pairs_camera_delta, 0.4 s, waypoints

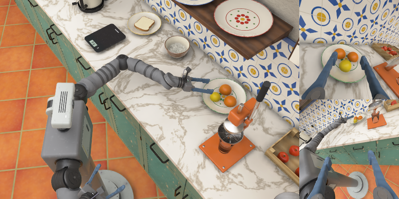R -173 341 1313, 42 -34 84, 77 63 -13, 124. L 349 -78 1785, 97 11 23, 9 69 -71, 79. Camera 1548, -3 -57 -82

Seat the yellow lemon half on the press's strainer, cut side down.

R: position x=+0 y=+0 z=+0 rotation rx=+0.1 ry=+0.0 rz=+0.0 | L: position x=+0 y=+32 z=+16 rotation rx=+9.9 ry=-7.7 rz=+4.8
